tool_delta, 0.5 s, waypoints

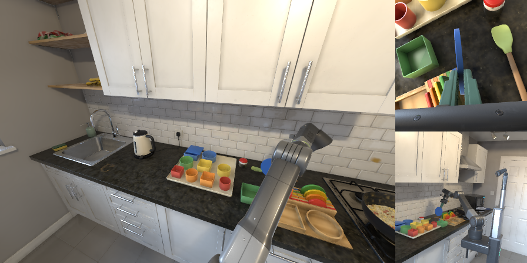R 507 493 656, -54 81 23, 59 17 79, 8. Base. Camera 691, 0 40 91, 100 0 0

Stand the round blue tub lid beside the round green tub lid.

R383516411488443466492
